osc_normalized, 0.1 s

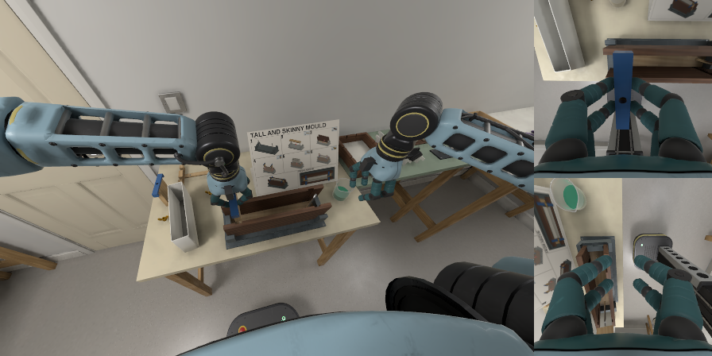R 349 -346 1177, 0 0 -100, -100 0 0, 28, tips 19 -22 131, 19 22 131, -19 22 131, -19 -22 131. L 408 9 1177, 19 2 -98, 0 -100 -2, 14, tips 19 15 131, 19 -15 131, -19 -15 131, -19 15 131. Base. Head -13 50. Camera 128 -20 1574, 62 -15 -77, -23 -97 0

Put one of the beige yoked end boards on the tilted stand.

[0.000, 0.000, 0.000, 0.000, 0.000, 0.000, 0.50, 0.000, 0.000, 0.000, 0.000, 0.000, 0.000, 0.000, 0.000, 0.000, 0.000, 0.000, 0.000, 0.004, 0.001, -0.012, 0.000, 0.000, 0.000, 1.00, 0.000, 0.000, 0.000, 0.000, 0.000, 0.000, 0.000, 0.000, 0.000, 0.000, 0.000, 0.000, 0.000, 0.000, 0.000, 0.000, 0.000]
